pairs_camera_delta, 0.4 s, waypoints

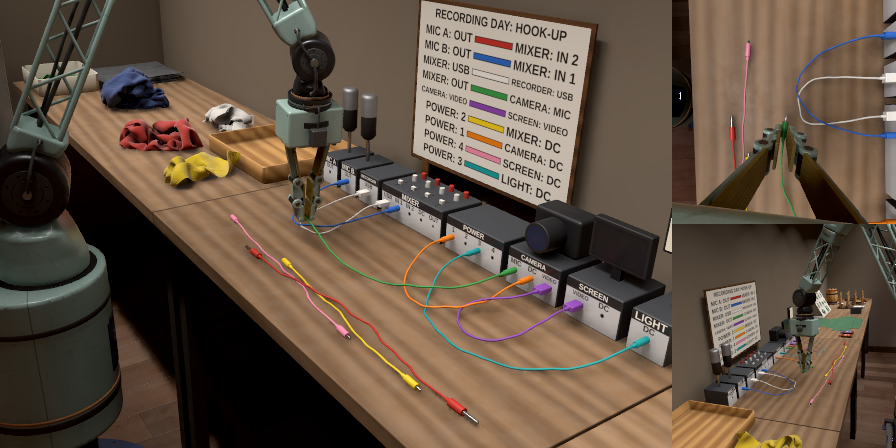R -68 -33 1597, -6 87 48, 92 -14 37, 10. Base. Camera 686, 1 -92 -40

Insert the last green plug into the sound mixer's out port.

position x=+75 y=+2 z=-8 rotation rx=-0.2 ry=+23.1 rz=+9.7 grip=-5
